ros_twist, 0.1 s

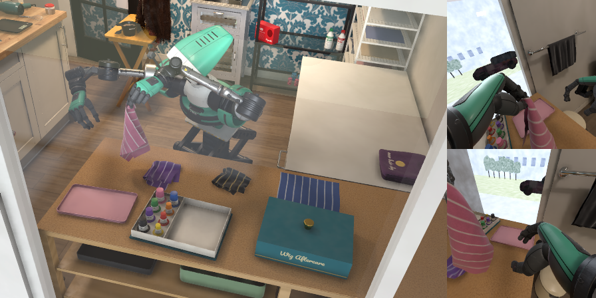R 666 -112 1017, -12 58 -80, 89 42 17, 51, tips 15 14 124, 24 79 126, 6 79 125, -10 40 66, -22 39 59. L 604 52 1144, 46 -32 -83, -89 -18 -43, 0, tips 15 -39 125, 25 -47 125, 5 -50 126, -10 -43 56, -22 -42 51. Base. Camera 1556 1143 1993, -67 -46 -59, -60 79 7

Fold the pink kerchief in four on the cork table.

right_twist: {linear: {x: 0.003, y: -0.022, z: -0.074}, angular: {x: 0.39, y: 0.31, z: 0.21}}
right_gripper: {position: 0.051}
right_thumb: {thumb_x: 0.000, thumb_y: 0.000, thumb_z: 0.000}
right_index: {index_x: 0.000, index_y: 0.000, index_z: 0.000}
right_middle: {middle_x: 0.000, middle_y: 0.000, middle_z: 0.000}
right_ring: {ring_x: 0.000, ring_y: 0.000, ring_z: 0.000}
right_little: {little_x: 0.000, little_y: 0.000, little_z: 0.000}
left_twist: {linear: {x: 0.003, y: -0.005, z: 0.044}, angular: {x: 0.02, y: -0.12, z: -0.05}}
left_gripper: {position: 0.000}
left_thumb: {thumb_x: 0.000, thumb_y: 0.000, thumb_z: 0.000}
left_index: {index_x: 0.000, index_y: 0.000, index_z: 0.000}
left_middle: {middle_x: 0.000, middle_y: 0.000, middle_z: 0.000}
left_ring: {ring_x: 0.000, ring_y: 0.000, ring_z: 0.000}
left_little: {little_x: 0.000, little_y: 0.000, little_z: 0.000}
cmd_vel: {linear: {x: 0.000, y: 0.000}, angular: {z: 0.00}}
